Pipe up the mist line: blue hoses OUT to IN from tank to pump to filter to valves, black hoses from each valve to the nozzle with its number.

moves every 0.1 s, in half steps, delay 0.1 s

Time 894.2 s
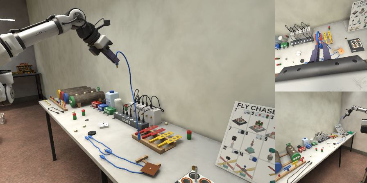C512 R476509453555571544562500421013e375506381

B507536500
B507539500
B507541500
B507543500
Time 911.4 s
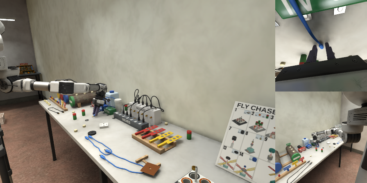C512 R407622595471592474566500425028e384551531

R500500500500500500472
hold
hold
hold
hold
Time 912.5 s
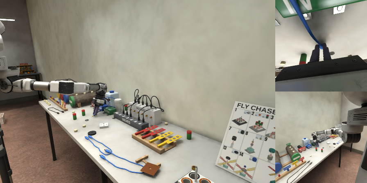C512 R407618595471592474566500425013e384549530

R496410521505500495500
R494402537513502486500
R492406549520502480500
R487424560523502473500
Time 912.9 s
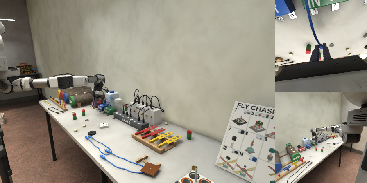C512 R406600602479596482566500425013e385539528

R482442569527502471500e499464490
R479460577527502469500e498468496
R477470583527502469500
R476482585527502469500
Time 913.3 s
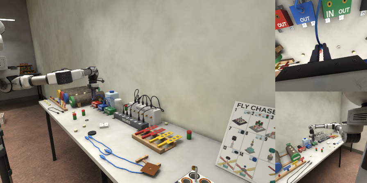C512 R402591617500600500565499424013e384533528

R476486587529502469500
R474492588529500469500
R474494588527500469500e500492532
R474496588527502469500e499490540
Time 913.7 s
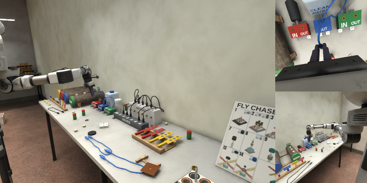C512 R397588634522596518564500423013e384532533

R474494588527502469500
R474496586527502469500
R476496587527502469500
R480508591524502467500e492510567
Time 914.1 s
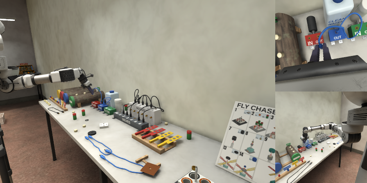C512 R392587652542584534562500422013e384533543

R487522592523500469500e488520574
R501544580519500476500e489532562
R517562560512500484500
R524562537
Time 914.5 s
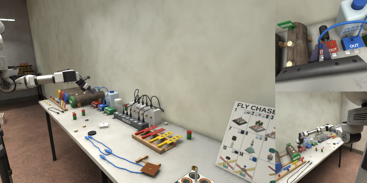C512 R392595668556571544562500422013e381539556

R523548522502500498500
R515526508
hold
hold
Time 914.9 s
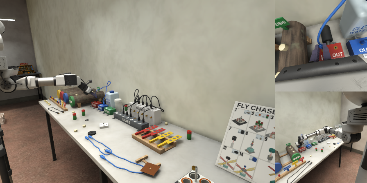C512 R395601671556570545562500422013e381543558

hold
hold
R500502500
hold
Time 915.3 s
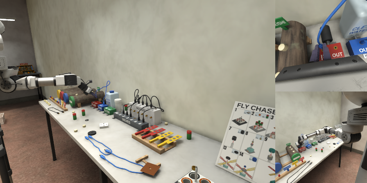C512 R395602671556570545562500422013e381543558

hold
hold
R500512498500500498500
R500524498
R500528498e498508504
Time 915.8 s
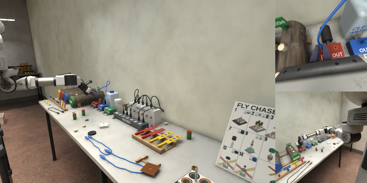C512 R395603671557569544562499422013e381545558

R500522500
R500514500
R500512500
R500510500
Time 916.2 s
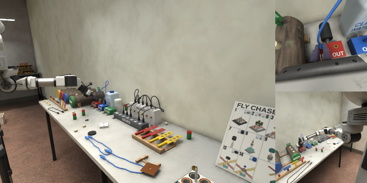C512 R395607671557569544562499421013e380546559

R500512500
R500514500498500500500
R502514500
hold
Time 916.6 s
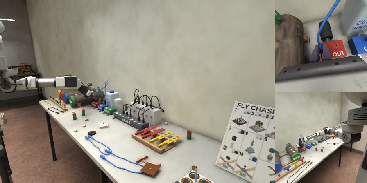C512 R394609671557569544562499422013e380547559

hold
hold
R502522500496500502500
R502534498496500504500
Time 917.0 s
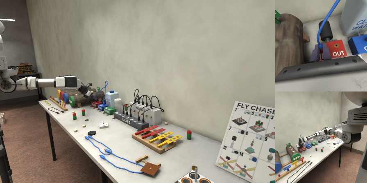C512 R394609671557569544562499422013e380547559

R502542498495500507500
R500550498
R500554498493502507500e495514511
R500558498493502509500
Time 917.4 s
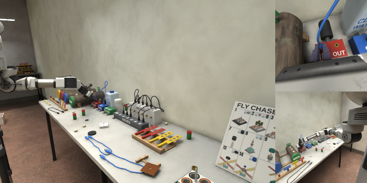C512 R394611671557569544562499422013e380549559

R500552498
R502550498491500509500
R502536498493500507500
R502520500495500505500
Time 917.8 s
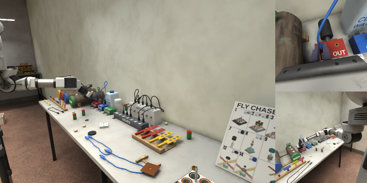C512 R394611671557569545562500421013e380549559

R502510500496500502500
R502500500
hold
R502498500498500500500
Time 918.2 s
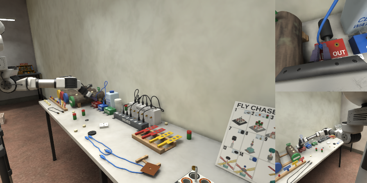C512 R394611671557570544562499421013e380549559

hold
hold
R502500500500500500515
hold
R502502500
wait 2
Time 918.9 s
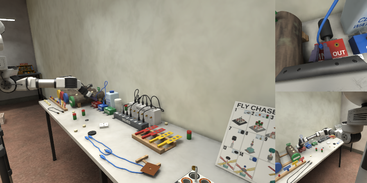C512 R395611671557570544562499421028e380549559

R498498498
R489486491e503484494
R478472484500500502500
R465454474498500504500
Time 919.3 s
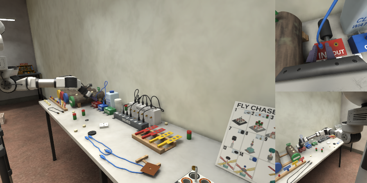C512 R393609669556570544562500421028e381546558

R456442467495500509500
R454432465488500516500
R456428467482500522500
R458426469479500527500e499438494
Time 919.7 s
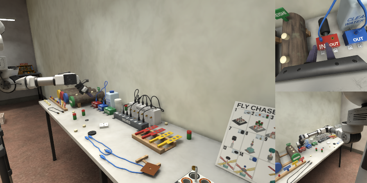C512 R384595662549578539562500421028e382539554

R460428468477500529500
R462424470477500529500
R460426470477500529500
R462426470477500529500
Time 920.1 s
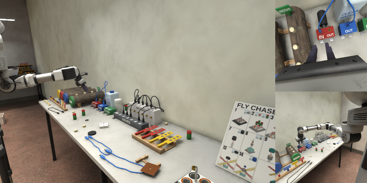C512 R376581656533591526562500422028e381529553

R463426472477500529500e491464511
R465430474481500524500e491464509
R467438476486500518500e493468505
R476454481
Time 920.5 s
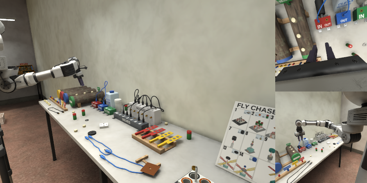C512 R369567650517598514562500422028e380523555

R484468488496502504500
R491484495
hold
hold
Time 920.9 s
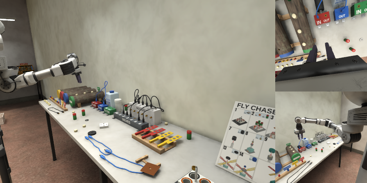C512 R366562649515598512562500421028e379521555

hold
B499499503
B497497512
B493494525
R500500498 B489491539
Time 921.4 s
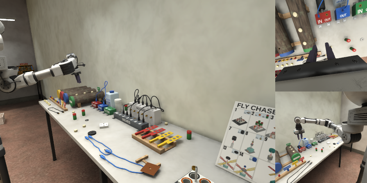C512 R361562651515598513564500423028e377521557

B486489551
B484486561
B482484569
B480483575
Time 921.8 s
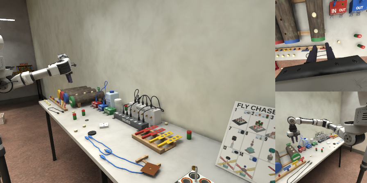C512 R333563659513598515576500435028e364521569

B480482578
B480482579
B480482576
B481484571
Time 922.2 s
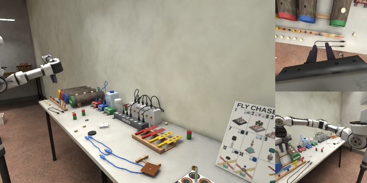C512 R294562663509598517588500453028e343521582

B483485564
B486488554
B489490543
B492494529
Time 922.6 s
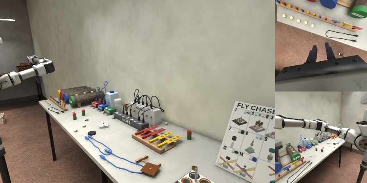C512 R265562660507598519594500467028e327521589

B496497516
hold
hold
hold
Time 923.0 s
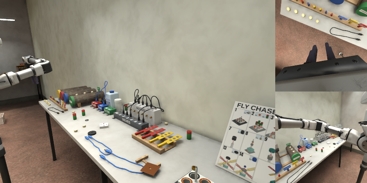C512 R260562660506598519595500470028e324521590

hold
hold
hold
R515512490498498500506
R530524480496494500500
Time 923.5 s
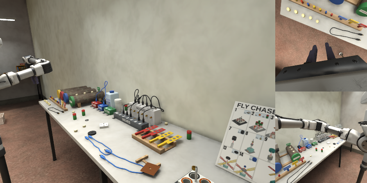C512 R260562660506598519595500470028e325521589

R545534473488486503500
R549538470480476504500
R547536470476470505500
R539532473474468505500e515518488
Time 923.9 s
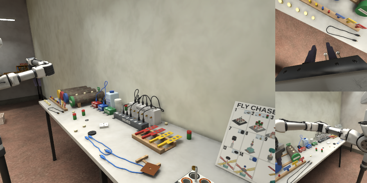C512 R269569654502599510598500482034e331527584

R537528476474468503500e507514495
R538528478474468499500e504508498
R537530476474468499500e500494500
R535530476473468497500e496466496
